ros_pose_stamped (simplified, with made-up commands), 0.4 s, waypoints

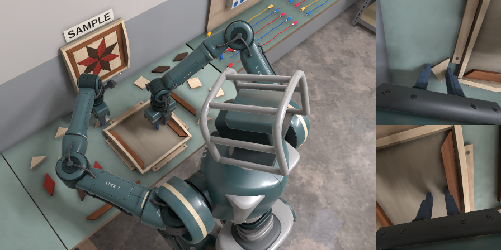R 391 3 20, 0 0 -100, 1 -100 0, 26. L 555 163 20, 0 0 -100, -100 7 0, 33. Base. Camera -122 422 1051, 36 -40 -84, -67 -74 6
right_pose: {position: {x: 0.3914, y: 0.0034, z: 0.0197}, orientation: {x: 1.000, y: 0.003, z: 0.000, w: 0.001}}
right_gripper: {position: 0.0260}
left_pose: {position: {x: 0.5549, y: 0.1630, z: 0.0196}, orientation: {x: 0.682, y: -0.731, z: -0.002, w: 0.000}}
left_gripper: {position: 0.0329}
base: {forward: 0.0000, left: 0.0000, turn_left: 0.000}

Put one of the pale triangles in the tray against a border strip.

right_pose: {position: {x: 0.3925, y: -0.0003, z: 0.0239}, orientation: {x: 1.000, y: 0.003, z: 0.000, w: 0.002}}
left_pose: {position: {x: 0.5433, y: 0.1604, z: 0.0536}, orientation: {x: 0.639, y: -0.769, z: -0.002, w: 0.000}}
left_gripper: {position: 0.0250}
base: {forward: -0.0001, left: 0.0000, turn_left: 0.000}
